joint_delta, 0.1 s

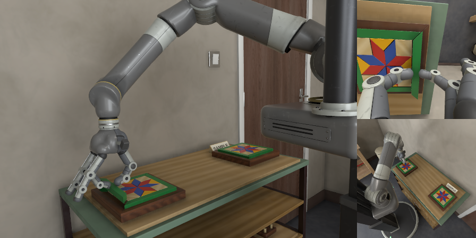R joints -40 55 25 86 -37 51 -46, 383 530 878, -6 3 -100, -25 97 5, 12, tips 0 -20 158, 30 111 168, 0 15 160, -30 115 165. Torso joints 828. Base. Camera -400 635 1182, 91 -39 -14, -40 -92 -5

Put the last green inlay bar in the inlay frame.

R495504497493497508499488t500502499i500500500m500497498r500502498 B500500500
